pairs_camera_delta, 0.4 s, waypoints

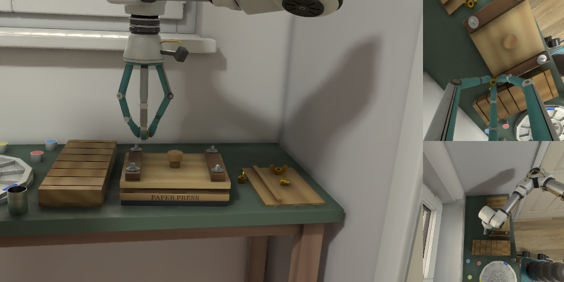R -140 -18 983, -5 95 31, -80 15 -58, 12, tips 0 -13 199, 10 7 200, -11 6 199. Base. Camera 380, 5 -95 -30

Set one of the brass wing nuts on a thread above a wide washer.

position x=-29 y=-1 z=-22 rotation rx=-0.4 ry=-3.5 rz=-0.6 grip=-12 thumb thumb_x=+0 thumb_y=+9 thumb_z=-3 index index_x=-9 index_y=-6 index_z=-4 middle middle_x=+11 middle_y=-7 middle_z=-4 | base forward=+0 left=+0 turn_left=+0.0
